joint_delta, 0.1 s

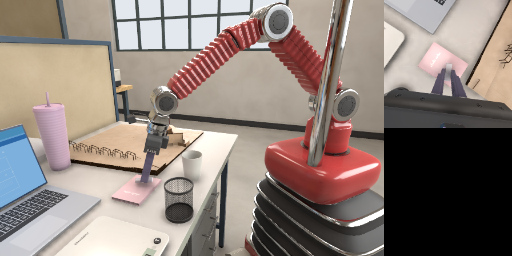R joints -80 43 86 -6 35 14, 162 697 801, 10 26 -96, 94 -35 1, 19. Camera -536 839 1207, 86 -39 -32, -42 -91 -1

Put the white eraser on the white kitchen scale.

R482491475511533473482
